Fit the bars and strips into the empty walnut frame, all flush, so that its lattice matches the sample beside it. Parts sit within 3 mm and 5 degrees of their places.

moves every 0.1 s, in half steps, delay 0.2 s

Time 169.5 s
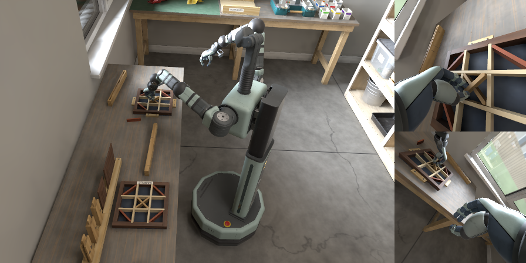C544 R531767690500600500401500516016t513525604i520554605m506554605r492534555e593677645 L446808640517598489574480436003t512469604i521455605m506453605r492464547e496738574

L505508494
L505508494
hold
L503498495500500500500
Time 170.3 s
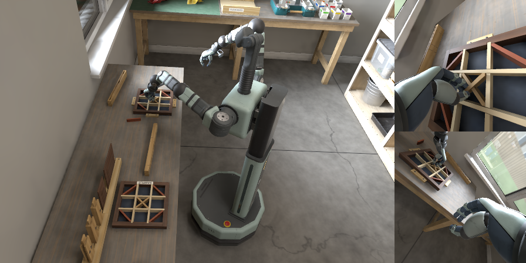C544 R531767690500600500401500516016t513525604i520554605m506554605r492534555e592678645 L446810640517598489574480436003t512470604i521455605m506454605r492464547e496740574

hold
L505500496499500498500
hold
L505502496
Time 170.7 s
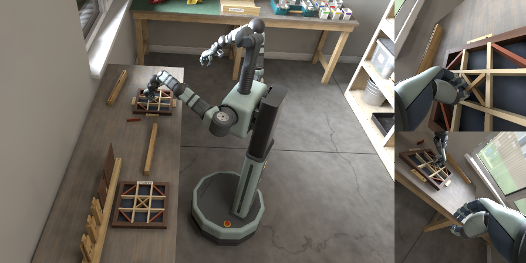C544 R531767690500600500401500516016t513525604i520554605m506554605r492534555e593677645 L446810640517598489574480436003t513470604i521455605m506454605r492464547e496740574

L505502496
hold
L503502497
hold
L505500494
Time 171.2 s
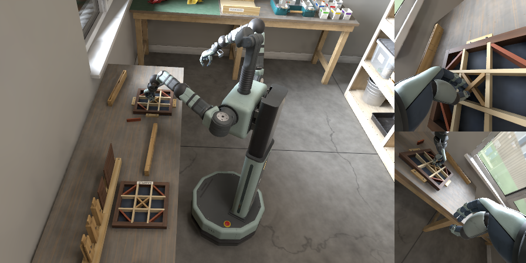C544 R531767690500600500401500516016t513525604i520554605m506554605r492534555e592677645 L446810640517598489574479436003t513470604i521455605m506454605r492464547e497741575

Lt504481492
L505502494
hold
hold
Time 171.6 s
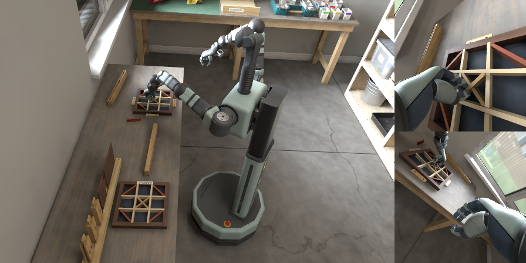C544 R531767690500600500401500516016t513525604i520554605m506554605r492534555e592677645 L446810640518598489574479436003t513470604i521455605m506454605r492464547e497740574

L503502497
hold
hold
hold
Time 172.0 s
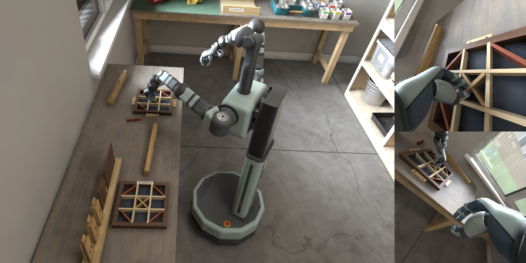C544 R531767690500600500401500516016t513525604i520554605m506554605r492534555e593677645 L446810640517598489574479436003t513470604i521455605m506454605r492464547e497741575

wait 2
L505506494
L505508494
L505510494
hold
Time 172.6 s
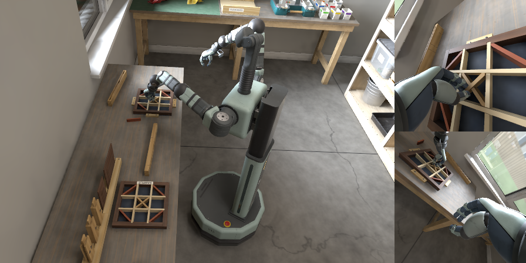C544 R531767690500600500401500516016t513525604i520554605m506554605r492534555e592677645 L446810640517598489574480436003t513470604i521455605m506454605r492464547e497741574

hold
L501500497500500500500
hold
hold
L503500495
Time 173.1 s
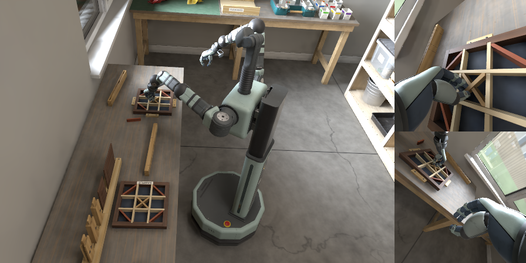C544 R531767690500600500401500516016t513525604i520554605m506554605r492534555e592678646 L446810640517598489574480436003t513470604i521455605m506454605r492464547e497741574

L503498495
hold
hold
hold
hold
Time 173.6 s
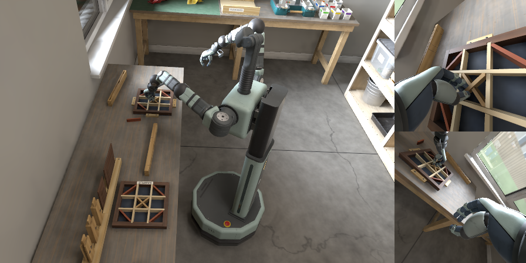C544 R531767690500600500401500516016t513525604i520554605m506554605r492534555e592678645 L446810640517598489574480436003t513470604i521455605m506454605r492464547e496740574

Lt502490497i498504499m499504499
Lt500501500i500501500m500501500
Li500500499m500499500
Li500499499
Lt500500499m500498500
Li500498501m500498500
